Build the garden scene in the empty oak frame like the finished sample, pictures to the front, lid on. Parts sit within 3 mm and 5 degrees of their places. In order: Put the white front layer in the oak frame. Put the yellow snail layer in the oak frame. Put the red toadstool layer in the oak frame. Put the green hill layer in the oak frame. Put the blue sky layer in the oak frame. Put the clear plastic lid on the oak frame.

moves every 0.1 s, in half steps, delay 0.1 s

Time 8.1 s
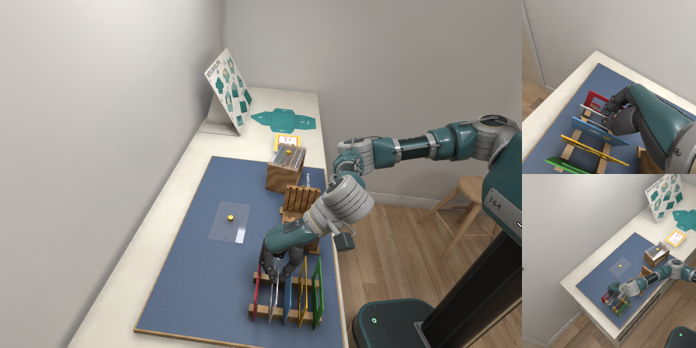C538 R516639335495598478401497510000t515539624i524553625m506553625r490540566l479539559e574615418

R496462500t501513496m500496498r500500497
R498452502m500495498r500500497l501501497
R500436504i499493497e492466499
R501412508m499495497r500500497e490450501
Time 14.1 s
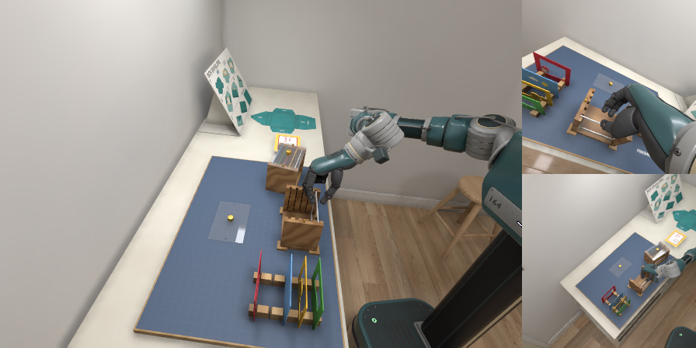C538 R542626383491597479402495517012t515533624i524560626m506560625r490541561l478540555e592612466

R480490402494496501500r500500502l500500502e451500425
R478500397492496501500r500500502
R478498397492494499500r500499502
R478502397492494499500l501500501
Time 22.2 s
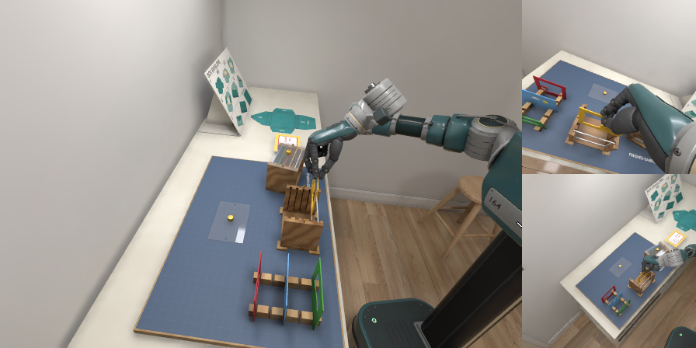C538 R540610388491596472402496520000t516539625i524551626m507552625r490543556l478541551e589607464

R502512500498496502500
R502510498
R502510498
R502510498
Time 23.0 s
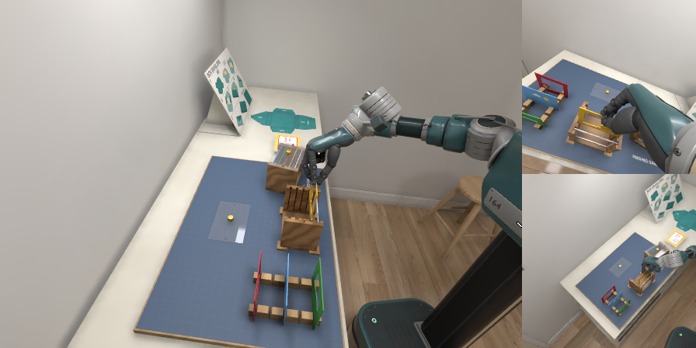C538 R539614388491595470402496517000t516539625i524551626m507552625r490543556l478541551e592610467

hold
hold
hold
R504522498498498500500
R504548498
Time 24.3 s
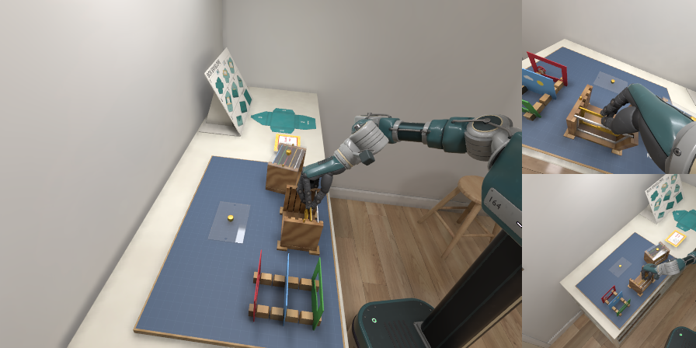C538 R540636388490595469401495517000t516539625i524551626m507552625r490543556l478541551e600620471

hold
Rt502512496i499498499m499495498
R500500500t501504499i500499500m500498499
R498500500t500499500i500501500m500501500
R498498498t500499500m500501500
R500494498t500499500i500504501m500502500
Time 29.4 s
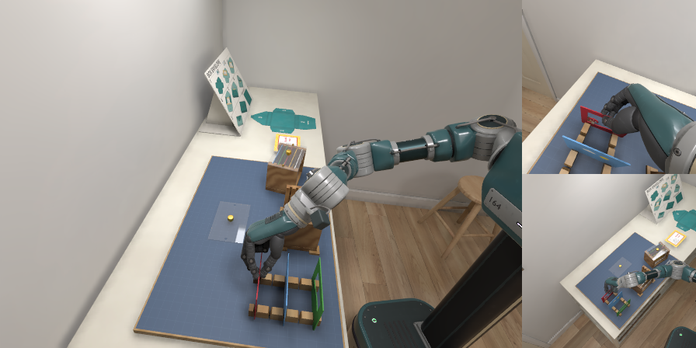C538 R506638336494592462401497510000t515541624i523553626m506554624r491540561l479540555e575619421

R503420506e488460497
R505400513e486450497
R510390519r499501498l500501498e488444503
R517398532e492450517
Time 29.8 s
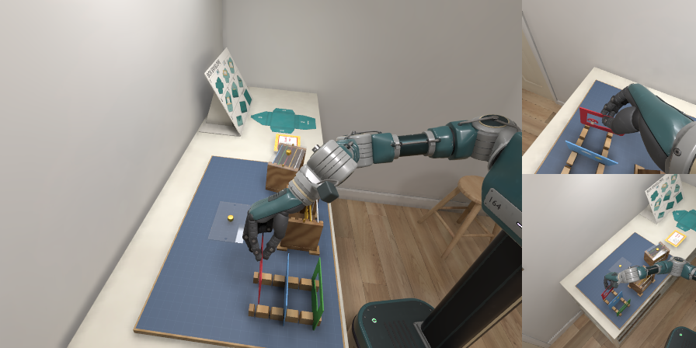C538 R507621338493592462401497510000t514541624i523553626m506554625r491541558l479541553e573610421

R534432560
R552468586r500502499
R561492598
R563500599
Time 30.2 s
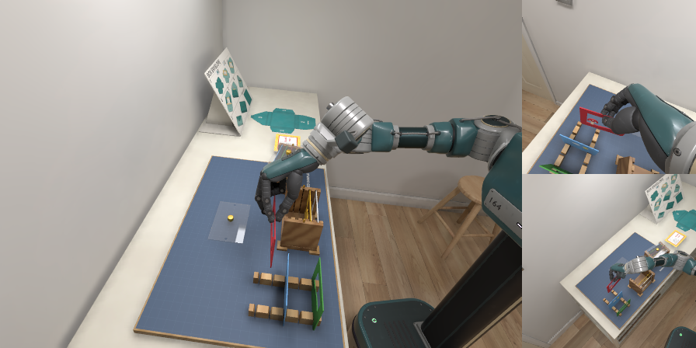C538 R513606350493592462401497510000t514541624i523553626m506554625r490542556l478542551e573605431

R563502597
R563502597
R561506596e553508594
R557510590e559506592
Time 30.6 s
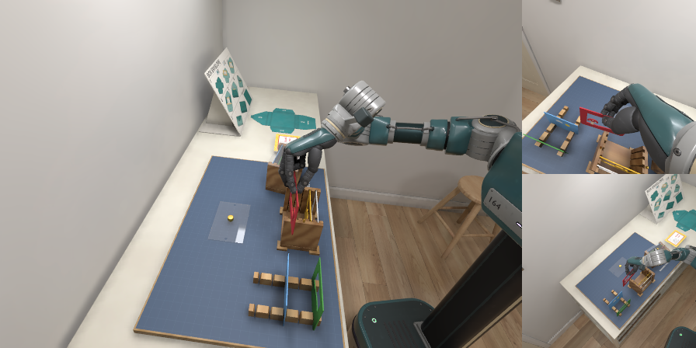C538 R526606371493592461401497510000t514541624i523553626m506554625r490543556l478542551e581609451

R545514571
R531518549
R516514524
hold
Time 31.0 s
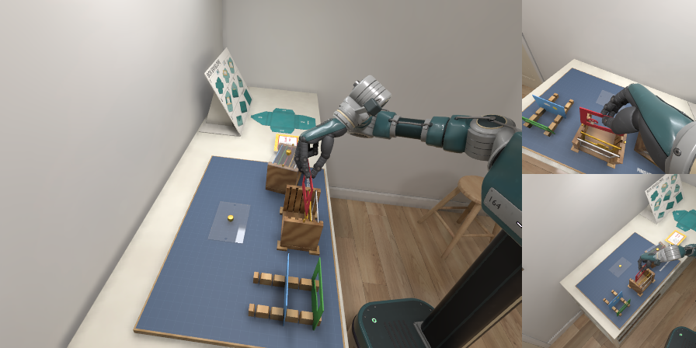C538 R535608387493592461401497510000t514541624i523553626m506554625r490543556l478542551e592611466

R502500498502502500500
hold
R504498498500500500500
hold
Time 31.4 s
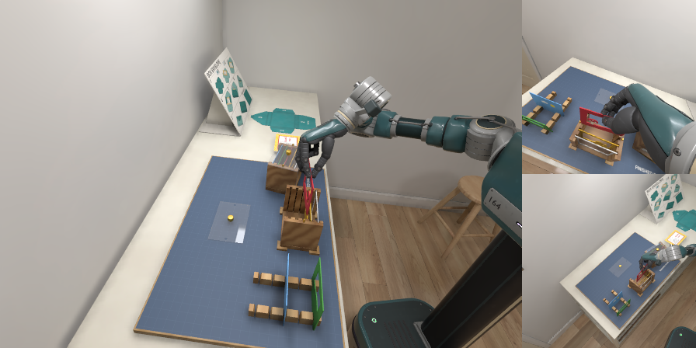C538 R535609388493592462401497511000t514541624i523553626m506554625r490543556l478542551e593611467

hold
hold
R502504498500504500500
R502508500500508502500
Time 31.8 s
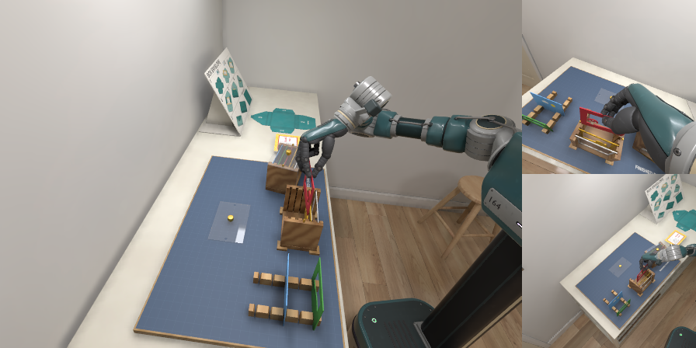C538 R536609388493592462401497511000t514541624i523553626m506554625r490543556l478542551e593611468

R502510500498510502500
R502510500498508502500
R502512498500506500500
R502512498
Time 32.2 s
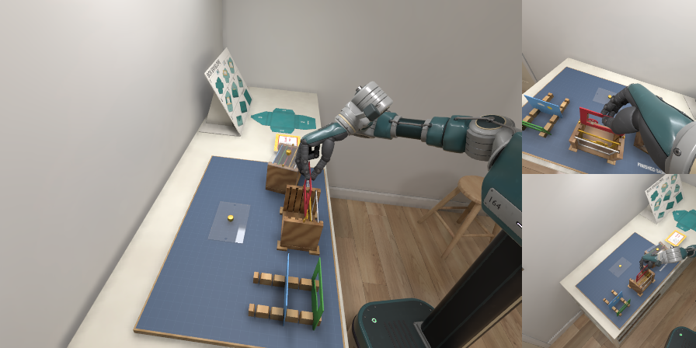C538 R536611388490592461401496516000t514541624i523553626m506554625r490543556l478542551e594612468

R502510498
R504510498
R504510498
R502510498
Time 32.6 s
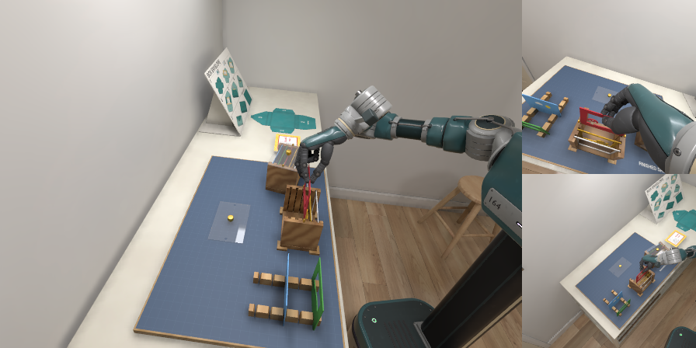C538 R536614388490592462402496517000t514541624i523553626m506554625r490543556l478542551e594613468

R502508498
R502506498
hold
hold
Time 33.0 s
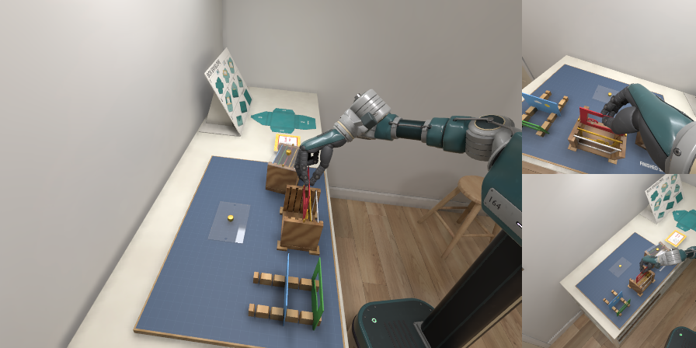C538 R536616389490592462402496518000t514541624i523553626m506554625r490543556l478542551e595614469

hold
R502522498
R502548498
R502568498
R500572498
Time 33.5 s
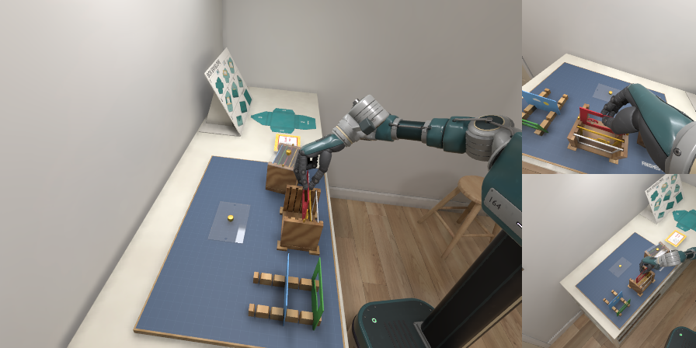C538 R536619388490592462402496517000t514541624i523553626m506554625r490543556l478542551e597616470

R502564498
R502550498
R502532498
R502518498
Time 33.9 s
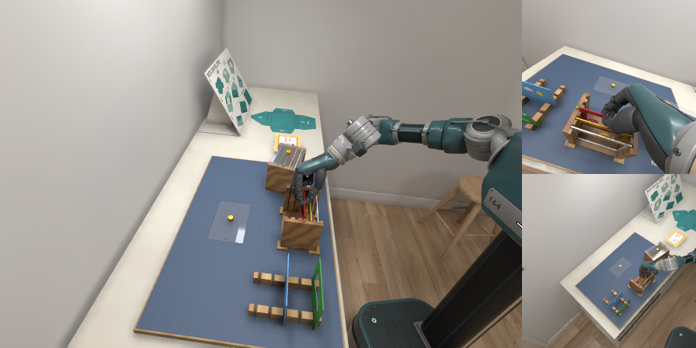C538 R535634389490592462402496517000t514541624i523553626m506554625r490543556l478542551e601622471

R502506498
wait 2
R502502498t500506498i500496499m500497499
R500502498t500499500i500499500m500499500
R498500498i500501500m500501500
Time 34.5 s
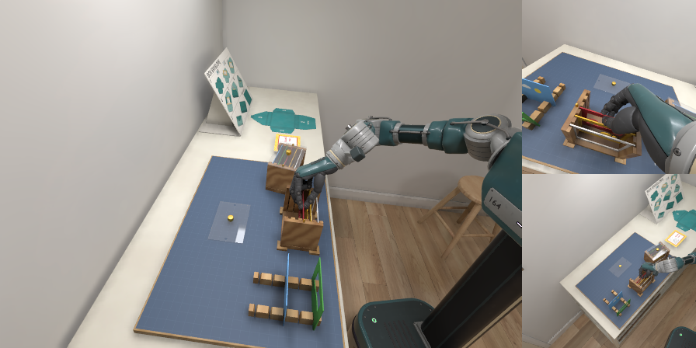C538 R535637389490592462402496518000t515541624i523553626m506554625r490543556l478542551e602623472

Rt500499500i500502500m500502500
R500496498t500498500i500503500m500503500
R500488498t500498500i500504500m500504500
R500468496t500494500i500506500m500505500r500498504l500499503e490482501
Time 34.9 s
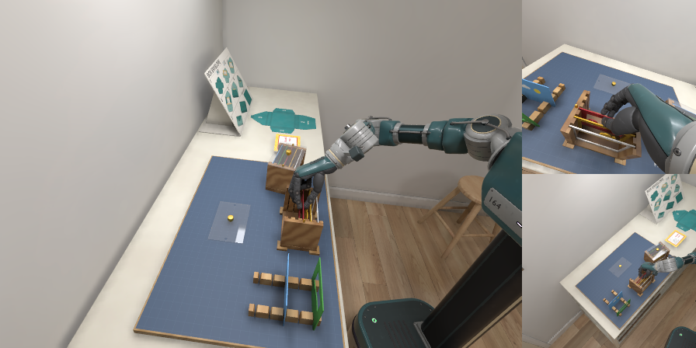C538 R535636389490592462402497517002t514538624i524555626m506556625r490543556l478542551e602623471

R503448490t501495499m500503500r500499504
R505444466t501496500r500498507l501498506
R506454434500498500500t500499500
R509474410500496500500r500500504l500500503
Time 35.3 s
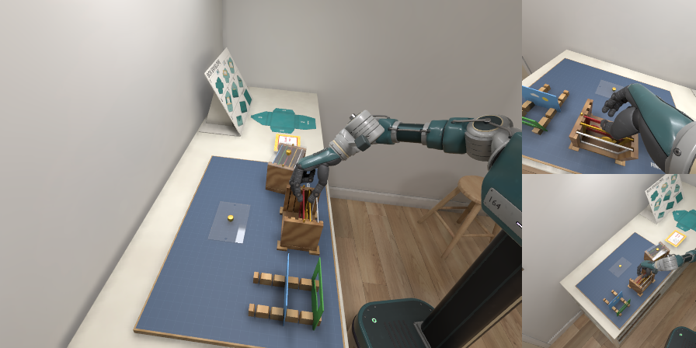C538 R535627384490592462402496517012t515533624i524560626m506560625r490541561l478540555e597619469

R510492397500496500500t500501500r500500502l500500502
R511500393498496500500m500501500r500500502l500500502
R511500393498494500500
R510502395498494500500r500500502e462498418
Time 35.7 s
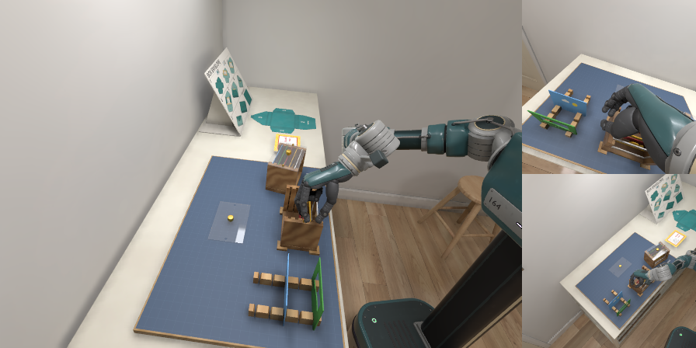C538 R536625365491592461401497515012t515533624i524560626m506560625r490541564l478540558e585621451

R510506395498496500500r500499501
R510522398498496500500
R511536407498496500500
R509536431
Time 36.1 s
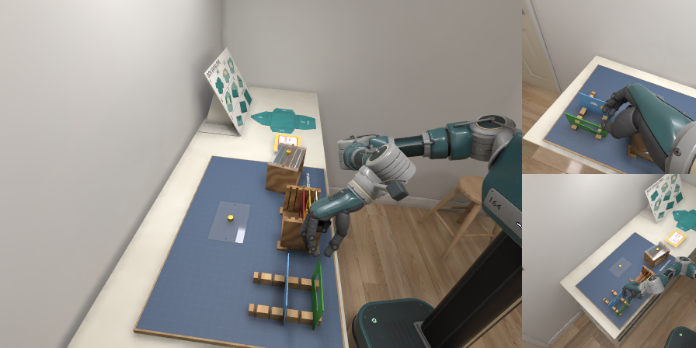C538 R539628341493591459401498511012t515533624i524560626m506561625r490540566l478539559e578622434

R507528454
R504516478
hold
R502500498
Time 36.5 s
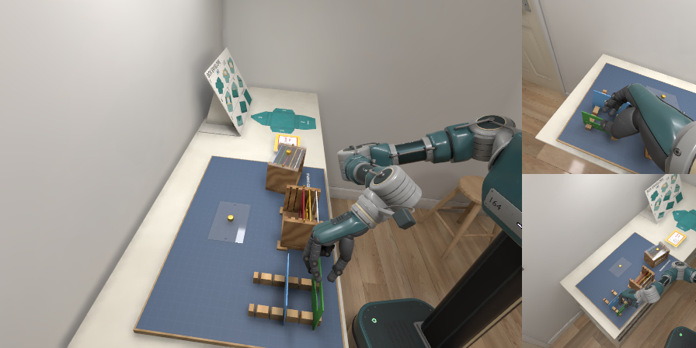C538 R539633333493591459401498510012t515533624i524560626m506561625r490540566l478539559e578625425

hold
R502502498
R502512498
R502522500
R502524500
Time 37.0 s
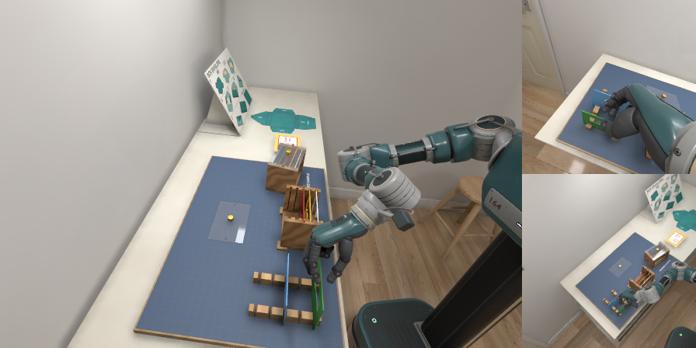C538 R539635333493591459401498510012t515533624i524560626m506561625r490540566l478539559e578626425

R502520498
R502518498
R502516498
hold
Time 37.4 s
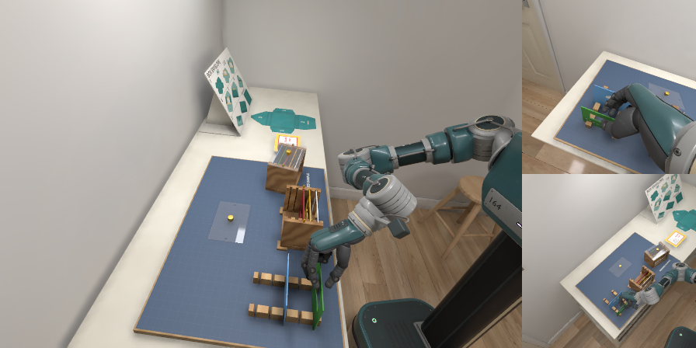C538 R539639333494591459401498510012t515533624i524560626m506561625r490540566l478539559e580628426

R502502498
Re497494506
hold
hold
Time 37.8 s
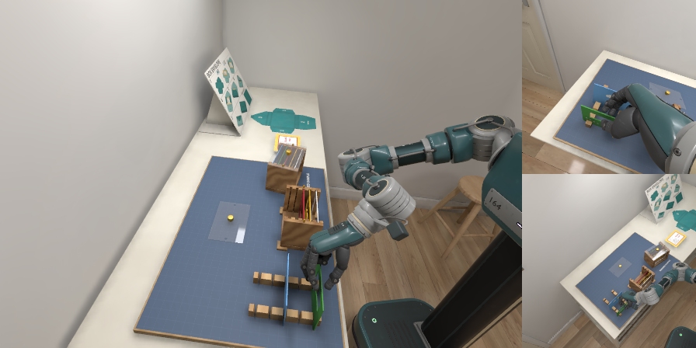C538 R539640333493591459401497510012t515533624i524560626m506561625r490540566l478539559e580629427

Rt500503500i500496499m500498500
Rt500505500i500494499m500496500
Ri500494500
Rt500504500i500496500m500496500
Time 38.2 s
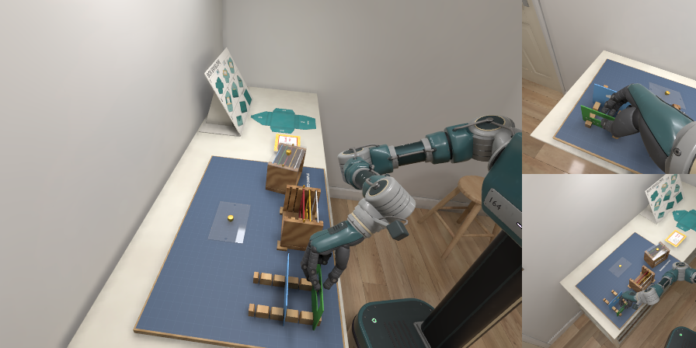C538 R539640333493591459401497510006t515537624i524556625m506558625r490540566l478539559e580628427

Rt500504500i500495500m500496500
Rt500504500m500496500
Rt500499500i500499500m500496500
Rt500503499i499498499m500500499
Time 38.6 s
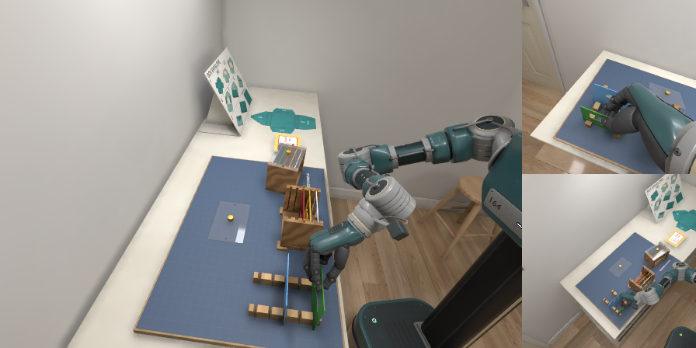C538 R539640333493591459401497510000t515539625i524553626m506554625r490540566l478539559e580628427

Rt501509497i498496498m500498498r500501499l501500499
Rt501514495i498494497m500497497r500500497l501500497
Rt501514495i498493498m500495498
Rr500500497
R502496498i499492497r500500497l500500498
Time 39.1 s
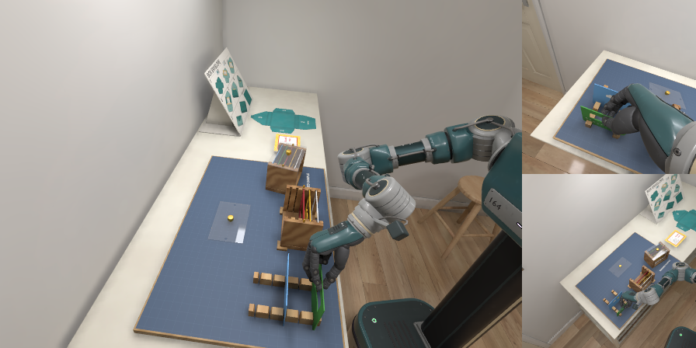C538 R539640333493591459401497510000t515541624i523553625m506554624r490540564l479540557e580628427

R498484498l500500498
R496470500r500500497l500501498
R498456500
R500444502500498502500i498493498r500501497l500501498
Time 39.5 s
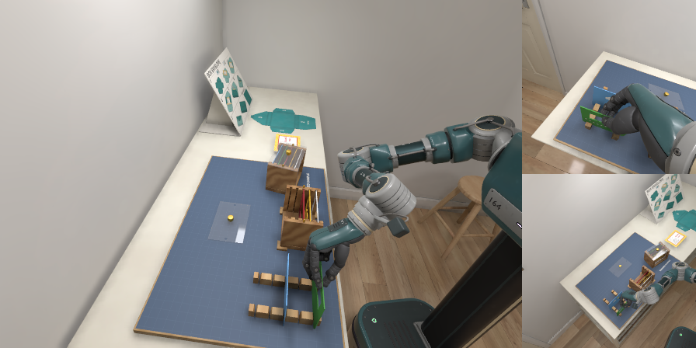C538 R539637333494591459401498510000t515540624i525552625m507553625r490540561l479540554e579627426

R501424506
R503404510
R502392516r500501498l500501498e479438494
R501396526e482436502
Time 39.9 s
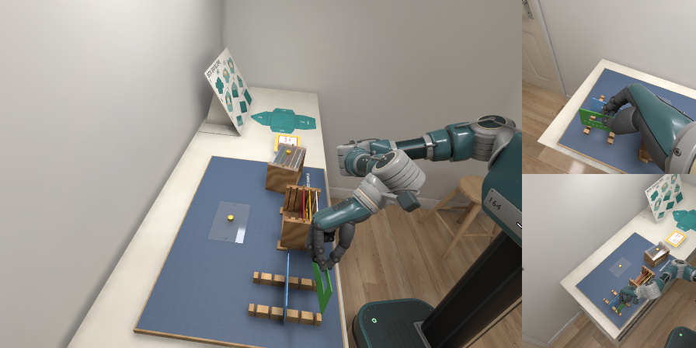C538 R538622334493591459401497510000t515540624i525552626m507554625r490541558l479541553e576620424

R496426558
R491462590r499501499
R485486609
R485494611
